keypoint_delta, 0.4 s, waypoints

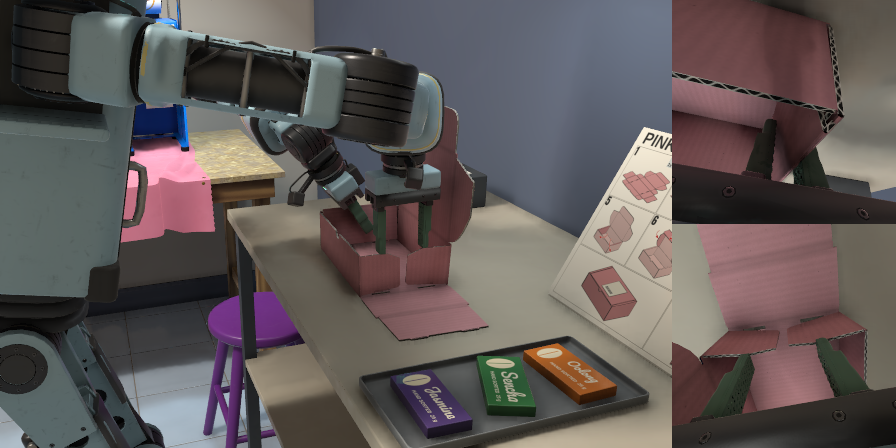R 104 411 1080, 1 100 1, -94 1 -33, 64. L 50 450 1286, 50 85 16, -30 0 95, 17. Base. Camera 494, 0 33 94, 100 1 0

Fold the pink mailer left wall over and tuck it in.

R499512498503500501495499498 L499504507500500494496500510 B500500500
